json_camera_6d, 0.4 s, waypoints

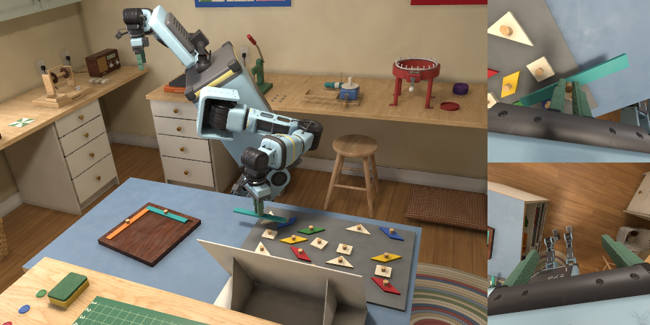R -461 -449 1983, 8 87 48, -11 -47 87, 110. L 54 171 1537, 8 87 48, -43 -40 81, 13. Base. Camera 971, -8 -87 -48
{"right": {"position": [-0.461, -0.449, 1.983], "rotation": [-0.990, 0.125, -0.061, -0.113, -0.471, 0.875], "gripper": 0.110}, "left": {"position": [0.054, 0.171, 1.537], "rotation": [-0.900, 0.273, -0.341, -0.428, -0.403, 0.809], "gripper": 0.013}, "base": [0.000, 0.000, 0.000]}

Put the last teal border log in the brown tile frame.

{"right": {"position": [-0.461, -0.449, 1.983], "rotation": [-0.990, 0.125, -0.061, -0.113, -0.471, 0.875], "gripper": 0.110}, "left": {"position": [-0.092, 0.192, 1.520], "rotation": [-0.917, 0.256, -0.305, -0.389, -0.418, 0.821], "gripper": 0.000}, "base": [0.000, 0.000, 0.000]}
